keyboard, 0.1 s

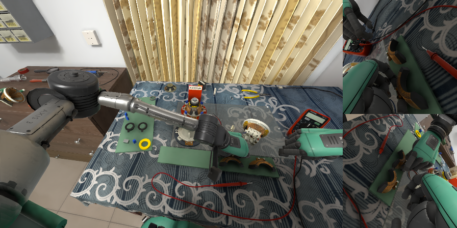R 356 412 177, 0 98 21, -99 -3 15, 23, tips 17 21 106, 17 73 107, 6 44 74, -10 40 66, -22 40 59. L 184 463 207, 5 98 20, -99 3 12, 11, tips 17 -28 106, 18 -65 107, 6 -43 65, -10 -41 58, -21 -39 53. Base. Head 18 36. Camera 474, -5 73 68, 100 6 0

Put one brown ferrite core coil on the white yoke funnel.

R> x1 L> r7 x11 middle 0 -1 -1 ring -1 -1 -2
